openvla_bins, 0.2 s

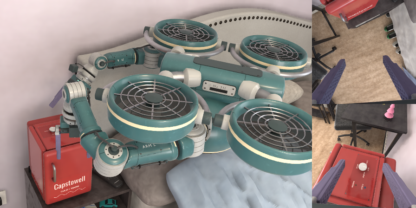R -354 22 1452, -61 79 -8, -67 -46 58, 80. L -257 157 1244, -12 83 54, 97 -1 24, 80. Camera 1764, 12 -84 -53

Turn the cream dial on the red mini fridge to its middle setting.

135 111 122 128 128 128 255 128 128 128 128 128 128 255
